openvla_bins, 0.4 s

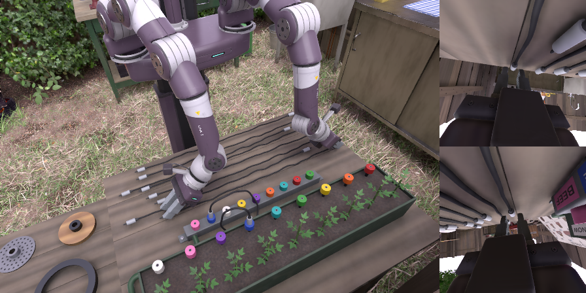R -155 190 783, -62 72 30, 40 62 -67, 22. L 412 -16 938, 70 24 67, -41 -64 65, 22. Base. Camera 706, -6 -71 -70

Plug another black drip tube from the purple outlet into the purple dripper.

128 134 134 128 128 128 60 129 134 134 128 128 127 59 128 128 128
